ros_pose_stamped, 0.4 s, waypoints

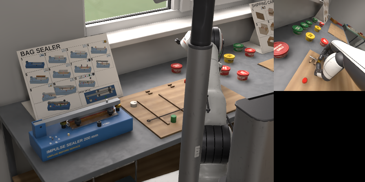R 734 -439 14, 15 -1 -99, 13 -99 3, 3, tips 24 48 155, 26 84 157, 9 61 105, -14 57 94, -31 56 84. Base. Camera -729 631 887, 80 -39 -47, -43 -90 1
pose: {position: {x: 0.7340, y: -0.4394, z: 0.0139}, orientation: {x: 0.995, y: 0.068, z: 0.075, w: 0.010}}
gripper: {position: 0.0034}
thumb: {thumb_x: 0.0245, thumb_y: 0.0478, thumb_z: 0.1547}
index: {index_x: 0.0257, index_y: 0.0837, index_z: 0.1571}
middle: {middle_x: 0.0091, middle_y: 0.0614, middle_z: 0.1052}
ring: {ring_x: -0.0139, ring_y: 0.0569, ring_z: 0.0935}
little: {little_x: -0.0306, little_y: 0.0555, little_z: 0.0843}
base: {forward: 0.0000, left: 0.0000, turn_left: 0.000}

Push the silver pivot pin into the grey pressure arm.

pose: {position: {x: 0.7340, y: -0.4395, z: 0.0137}, orientation: {x: 0.995, y: 0.068, z: 0.075, w: 0.010}}
gripper: {position: 0.0000}
thumb: {thumb_x: 0.0264, thumb_y: 0.0597, thumb_z: 0.1488}
index: {index_x: 0.0282, index_y: 0.0710, index_z: 0.1502}
middle: {middle_x: 0.0091, middle_y: 0.0605, middle_z: 0.1002}
ring: {ring_x: -0.0139, ring_y: 0.0569, ring_z: 0.0895}
little: {little_x: -0.0296, little_y: 0.0565, little_z: 0.0803}
base: {forward: 0.0001, left: 0.0001, turn_left: 0.000}
